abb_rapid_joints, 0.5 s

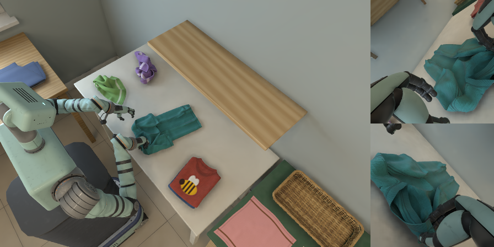R joints 24 13 -46 117 32 -122 98, 394 -44 36, 0 0 -100, 100 -9 0, 11, tips 13 27 105, 17 52 105, 4 48 106. L joints 21 36 -31 129 45 -91 59, 426 127 87, 13 -5 -99, -92 37 -14, 40, tips 13 -13 104, 17 -65 106, 3 -66 106. Torso joints 253. Base. Camera 176 -643 1276, 34 39 -86, 76 -65 0
T_ROB_R: MoveAbsJ [23.5,13.3,-46.0,117.3,31.6,-122.1,98.3], vmax, fine, tool0;
T_ROB_R: g_MoveTo 10.6;
T_ROB_R: Set_thumb [12.9,26.9,104.9];
T_ROB_R: Set_index [17.5,52.0,105.4];
T_ROB_R: Set_middle [3.6,48.2,105.9];
T_ROB_L: MoveAbsJ [21.0,35.9,-31.2,129.0,44.9,-90.8,58.8], vmax, fine, tool0;
T_ROB_L: g_MoveTo 39.8;
T_ROB_L: Set_thumb [12.6,-13.3,104.3];
T_ROB_L: Set_index [17.5,-65.3,105.7];
T_ROB_L: Set_middle [3.1,-66.0,105.6];
Set_torso [252.9];
Set_base [0.0,0.0,0.0];

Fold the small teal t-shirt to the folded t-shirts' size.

T_ROB_R: g_MoveTo 0.5;
T_ROB_R: Set_thumb [13.0,36.2,104.4];
T_ROB_R: Set_index [17.5,41.9,105.7];
T_ROB_R: Set_middle [3.5,37.7,105.8];
T_ROB_L: Set_thumb [12.3,-12.7,104.6];
T_ROB_L: Set_index [17.4,-65.2,105.7];
T_ROB_L: Set_middle [2.5,-66.0,105.4];
Set_base [-0.2,0.1,0.0];
